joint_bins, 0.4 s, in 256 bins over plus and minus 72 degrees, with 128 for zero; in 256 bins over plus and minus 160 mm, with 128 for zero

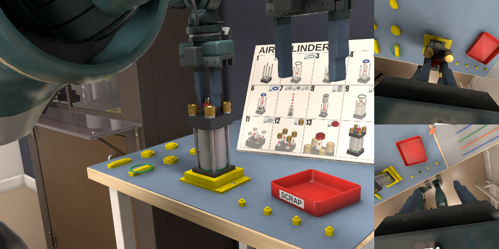R joints 127 61 -114 123 -71 88 -108, 364 -249 250, 1 -1 -100, -24 -97 0, 82. L joints 108 17 -110 94 -73 75 -108, 449 30 173, 0 0 -100, 0 -100 0, 26. Torso joints 413. Base. Camera -113 -530 310, 65 73 -22, 73 -68 -8

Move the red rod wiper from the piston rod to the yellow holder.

128 128 128 128 128 128 128 190 128 128 128 128 128 129 128 45 128 128 128 128
